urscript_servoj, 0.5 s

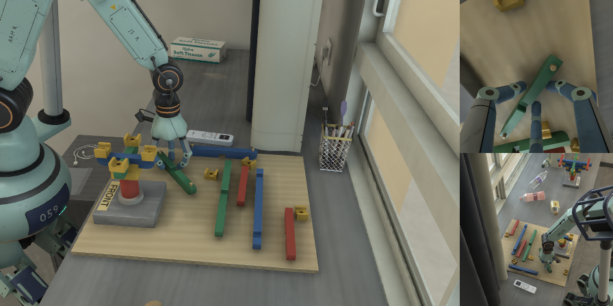R joints -32 13 127 -10 32 -19, 294 198 838, 0 0 -100, 52 86 0, 37, tips 0 -27 146, 23 13 147, -23 13 147. Torso joints 186. Base. Camera 801 -591 1466, -33 77 -54, 91 41 3
servoj([-0.5567, 0.2195, 2.2145, -0.1796, 0.5558, -0.3238])
rq_move(189)
set_thumb([0.000, -0.027, 0.146])
set_index([0.023, 0.013, 0.147])
set_middle([-0.023, 0.013, 0.147])
set_torso([0.186])
set_base([0.000, 0.000, 0.0000])

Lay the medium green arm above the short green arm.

servoj([-0.5567, 0.2202, 2.2148, -0.1804, 0.5535, -0.3223])
rq_move(217)
set_thumb([0.000, -0.016, 0.144])
set_index([0.013, 0.007, 0.143])
set_middle([-0.013, 0.007, 0.143])
